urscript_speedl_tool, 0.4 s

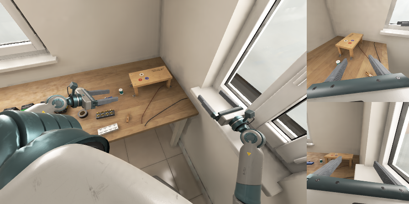R 304 492 433, -34 7 94, 94 8 33, 128. L -243 542 478, 68 45 58, 69 -13 -71, 85. Camera 1490, 0 78 62, 100 0 0

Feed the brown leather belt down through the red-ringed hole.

speedl(in_tool([0.000, 0.000, -0.001, 0.00, 0.00, 0.00]), a=5) # right
rq_move(0) # right
speedl(in_tool([0.010, 0.063, 0.167, 0.19, -0.47, -0.13]), a=5) # left
rq_move(130) # left
